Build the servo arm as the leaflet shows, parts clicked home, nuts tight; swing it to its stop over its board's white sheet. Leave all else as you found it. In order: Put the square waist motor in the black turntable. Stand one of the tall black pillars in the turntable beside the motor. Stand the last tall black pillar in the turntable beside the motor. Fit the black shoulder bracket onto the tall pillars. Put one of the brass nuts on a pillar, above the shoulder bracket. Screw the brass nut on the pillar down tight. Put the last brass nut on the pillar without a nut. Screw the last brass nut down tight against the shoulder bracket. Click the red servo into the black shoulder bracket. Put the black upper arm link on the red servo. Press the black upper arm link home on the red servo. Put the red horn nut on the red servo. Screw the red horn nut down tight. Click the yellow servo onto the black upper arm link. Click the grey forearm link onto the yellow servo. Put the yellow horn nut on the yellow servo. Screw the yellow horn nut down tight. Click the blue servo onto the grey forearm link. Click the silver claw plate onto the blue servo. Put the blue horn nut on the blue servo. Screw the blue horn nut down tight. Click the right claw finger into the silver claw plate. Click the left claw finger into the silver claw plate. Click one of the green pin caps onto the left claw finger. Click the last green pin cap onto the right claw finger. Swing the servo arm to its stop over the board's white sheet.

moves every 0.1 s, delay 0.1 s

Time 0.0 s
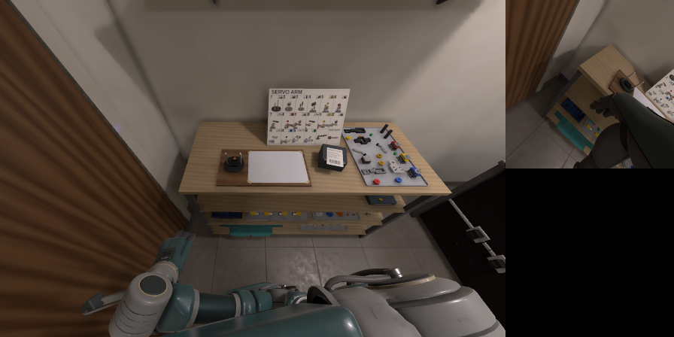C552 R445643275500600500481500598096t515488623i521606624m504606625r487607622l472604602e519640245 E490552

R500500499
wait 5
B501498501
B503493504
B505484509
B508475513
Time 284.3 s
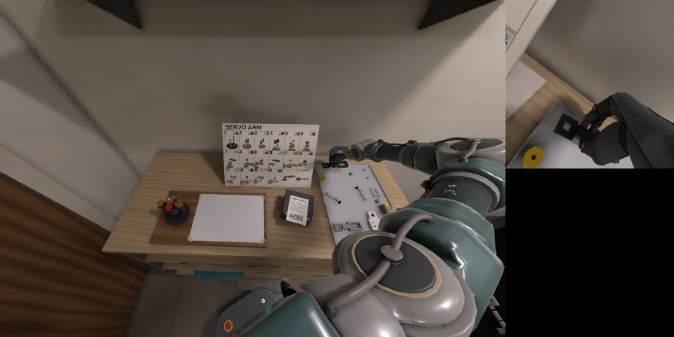C550 R599659393500600501502499600012t515532624i524559626m506560625r490542557l478542551e602564302 E471550

R474459474500495500500
R470464470500494501500e515485471
R466469468499492501500e513490471
R463473466499491501500
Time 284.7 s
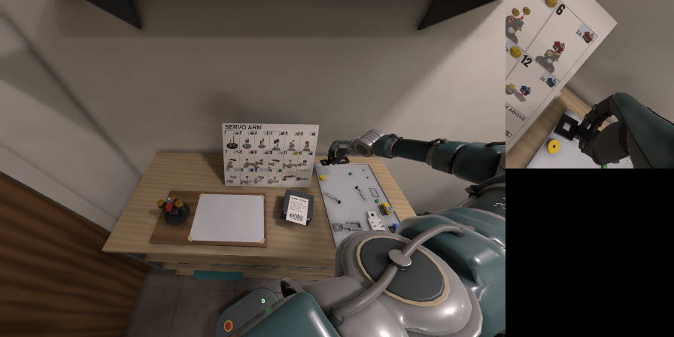C550 R588642382501600502494499600012t515532624i524559626m506560625r490542556l478542551e610555289 E471550

R460477466499491501500
R458480466499491501500
R457483467499490501500
R456485468499489501500
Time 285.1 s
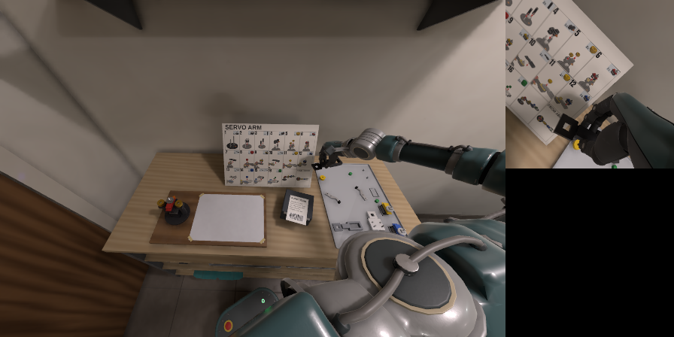C550 R572633368500600501481499598012t515532624i524559626m506560625r490542556l478542551e614551278 E471550

R454486470500489501500
R453488471500489501500e501502497
R453489472499489501500e499505503
R452490473499489501500e498504508
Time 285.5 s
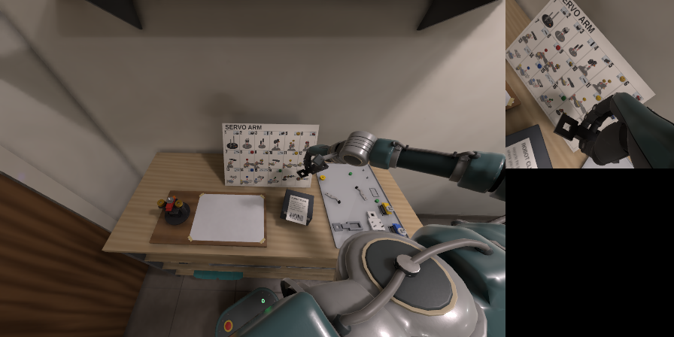C550 R552627355499600501465498594012t515532624i524559626m506560625r490542556l478542551e615550275 E471550

R451491474500489501500e496505513
R450493475500488501500
R450493477499488501500
R449495478499488500500
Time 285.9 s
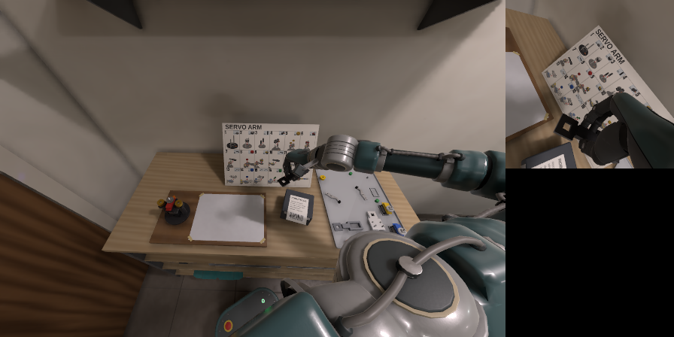C550 R531623345498600501450498586012t515532624i524559626m506560625r490542556l478542551e613553281 E471550

R448496480500488500500
R447497482500487501500
R447497484499487501500
R447498486499488501500
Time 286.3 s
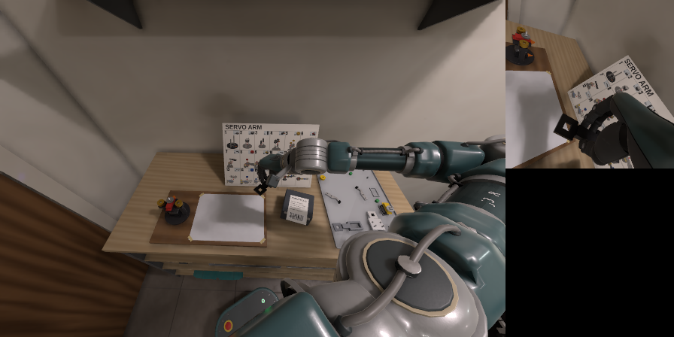C550 R508621336498600500434499575012t515532624i524559626m506560625r490542556l478542551e606558296 E471550

R446499488500488501500e466513543
R445500489500487501500
R445501491500487500500
R446503493500487500500t506529488i496483493r500501500
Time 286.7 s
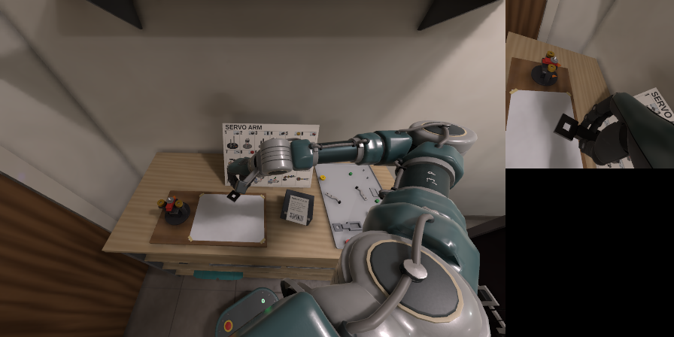C550 R485622332497600498421499561012t515532624i524559626m506560625r490542556l478542551e591565316 E471550

R446503496500487501500
R446504499500487501500e453506526
R446505501500487501500
R446506503500487501500
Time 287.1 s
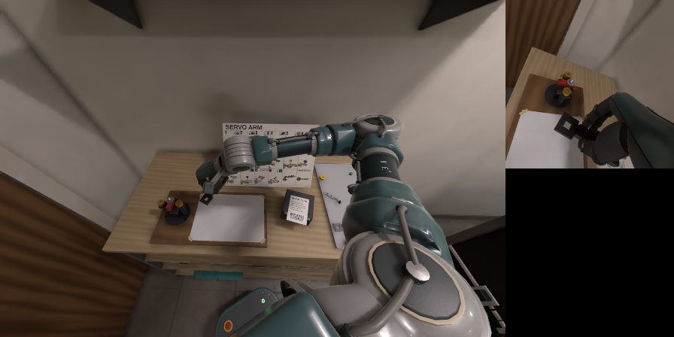C550 R461623331498600497410499545012t516532624i523559626m506559624r490543556l478542551e569569330 E471550

R447507507500487501500
R448508510500487501500
R449511512500488501500t503529488i498483493
R451513514500488501500
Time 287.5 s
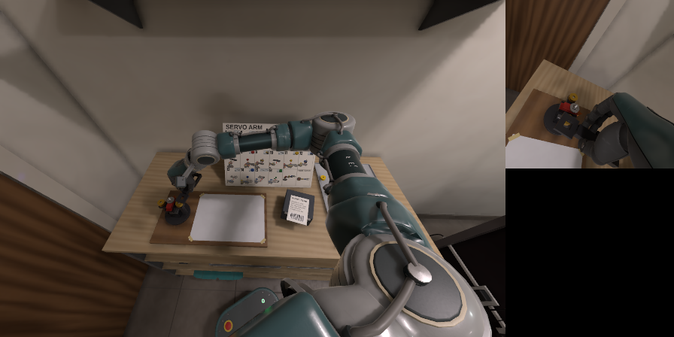C550 R438627334498600496403499526012t516532624i522559626m506559624r490543556l478542551e547572336 E471550

R458514515500490501500
R466516515500492501500
R478518511501494501500
R488518507501497501500e485508497
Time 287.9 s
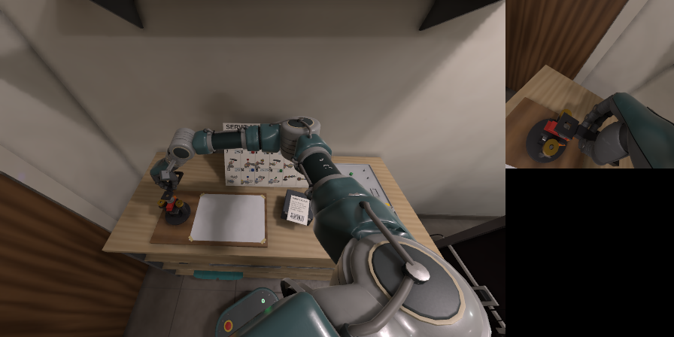C550 R421634341498600494401499511012t515532624i523559626m506559624r490543556l478542551e529576336 E471550

R496512503
R499504500
hold
hold
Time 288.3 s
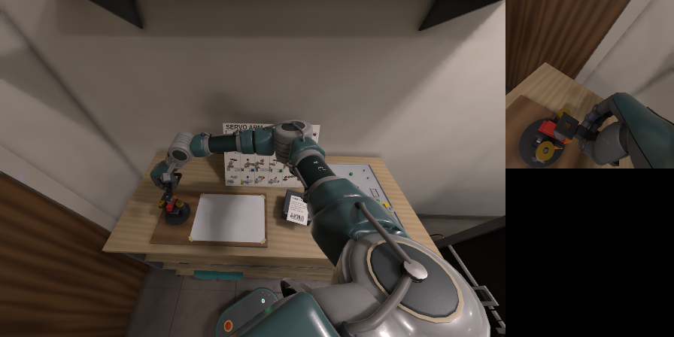C550 R419638342498600495400498510012t515532624i523559626m506559624r490543556l478542551e525578336 E471550

R500502498501498500500
R500504499501496500500
R500505499
R500504499500498500500
R500502498500498500500
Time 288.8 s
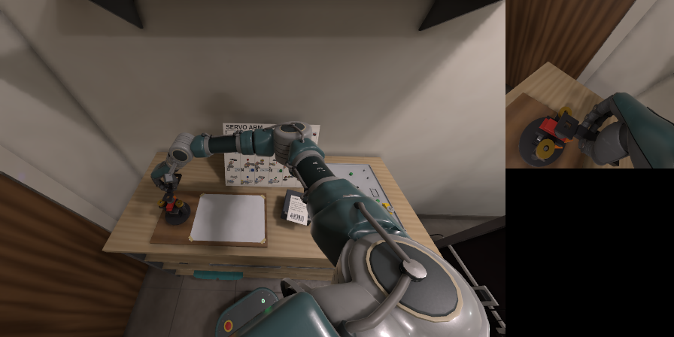C550 R419639342498600495400498506012t515532624i523559626m506559624r490543556l478542551e525579335 E471550

hold
Rt502529488
hold
hold
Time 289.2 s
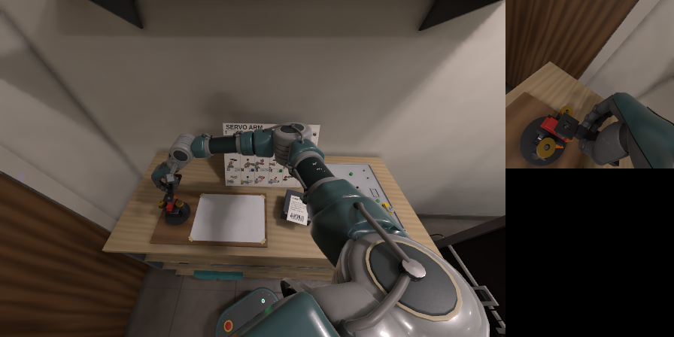C550 R419640342498600495400498504012t515532624i523559626m506559624r490543556l478542551e524579335 E471550

R500501499
R500503499500499500500
R500504498
R500504498
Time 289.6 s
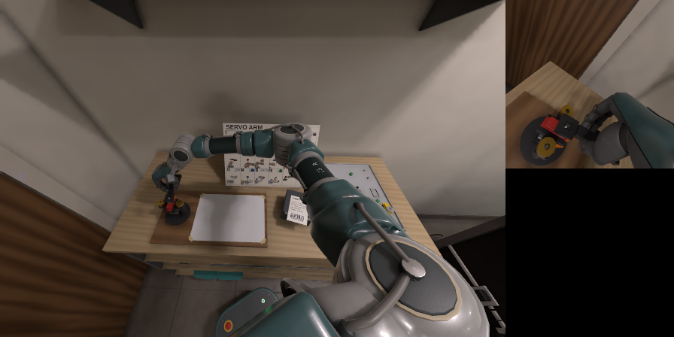C550 R419641342498600495400498504012t515532624i523559626m506560625r490543556l478542551e524580335 E471550

R500503498
R500503499
R499503499
R499504499
